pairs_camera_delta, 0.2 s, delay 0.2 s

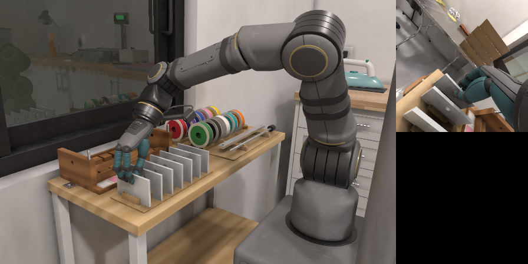R -132 90 650, -6 97 25, -58 17 -80, 0, tips 13 32 104, 18 45 105, 3 45 105. Base. Camera 322, 2 -95 -30

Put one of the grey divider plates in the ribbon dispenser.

position x=+0 y=-11 z=-4 grip=-1 thumb thumb_x=+1 thumb_y=+11 thumb_z=-4 index index_x=-1 index_y=-6 index_z=-3 middle middle_x=+1 middle_y=-5 middle_z=-2 | base forward=+0 left=+0 turn_left=+0.0
